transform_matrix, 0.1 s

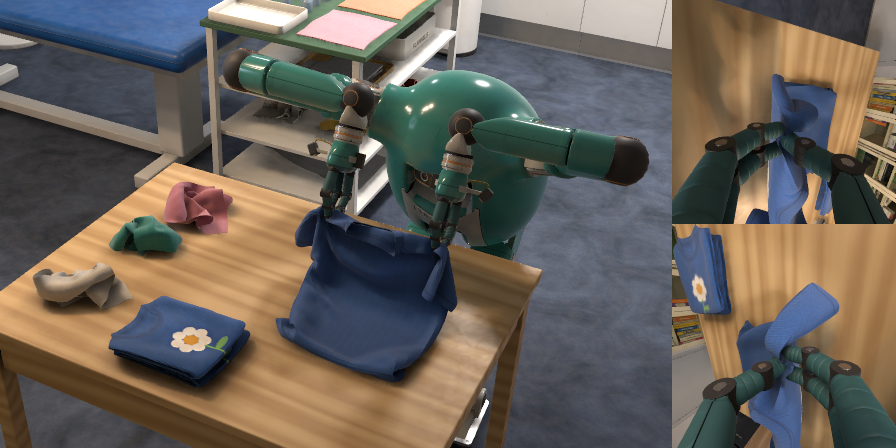R 498 -109 935, 49 1 -87, -87 0 -49, 0, tips 0 -6 143, 12 6 145, -12 7 145. L 494 126 934, 49 1 -87, 87 0 49, 0, tips 0 6 142, 12 -7 144, -12 -7 145. Base. Camera 1959 625 1978, -75 -37 -55, -46 89 2
right matrix: 0.007 -0.870 0.493 0.498 -1.000 -0.003 0.009 -0.109 -0.006 -0.493 -0.870 0.935; gripper: 0.000; thumb: 0.000 -0.006 0.143; index: 0.012 0.006 0.145; middle: -0.012 0.007 0.145
left matrix: -0.005 0.872 0.489 0.494 1.000 0.000 0.009 0.126 0.007 0.489 -0.872 0.934; gripper: 0.000; thumb: 0.000 0.006 0.142; index: 0.012 -0.007 0.144; middle: -0.012 -0.007 0.145
base: 0.000 0.000 0.000

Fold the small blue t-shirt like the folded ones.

right matrix: 0.006 -0.902 0.432 0.484 -1.000 -0.004 0.006 -0.112 -0.003 -0.432 -0.902 0.934; thumb: 0.000 0.016 0.129; index: 0.012 -0.012 0.135; middle: -0.012 -0.012 0.135
left matrix: -0.004 0.905 0.425 0.481 1.000 0.003 0.004 0.124 0.002 0.425 -0.905 0.932; gripper: 0.001; thumb: 0.000 -0.016 0.129; index: 0.012 0.010 0.135; middle: -0.012 0.011 0.136
